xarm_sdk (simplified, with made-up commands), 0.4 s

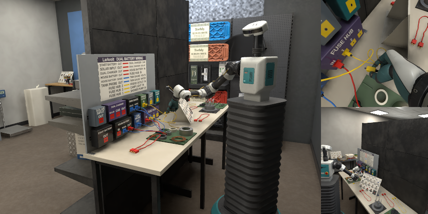R 377 -549 987, 57 -14 -81, -70 -60 -39, 3, tips 16 34 124, 16 58 125, 7 45 62, -10 43 56, -22 42 51. Base. Camera 1451 1037 1453, -52 -83 -21, -84 54 -2
arm.set_servo_cartesian([377.1, -549.0, 987.3, -154.6, -26.0, -61.1])
arm.set_gripper_position(28)
arm.move_thumb(15.7, 33.7, 123.9)
arm.move_index(16.1, 58.3, 125.3)
arm.move_middle(6.9, 45.3, 62.5)
arm.move_ring(-9.9, 43.3, 55.7)
arm.move_little(-21.8, 41.7, 50.6)
base.move(0.0, 0.0, 0.0)

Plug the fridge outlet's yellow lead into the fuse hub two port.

arm.set_servo_cartesian([379.9, -648.5, 950.0, -152.6, -32.1, -73.5])
arm.set_gripper_position(0)
arm.move_thumb(19.4, 58.7, 113.8)
arm.move_index(20.7, 32.4, 113.3)
arm.move_middle(6.9, 45.3, 62.3)
arm.move_ring(-10.1, 42.8, 55.9)
arm.move_little(-21.4, 41.7, 50.6)
base.move(-0.1, -0.1, 0.0)
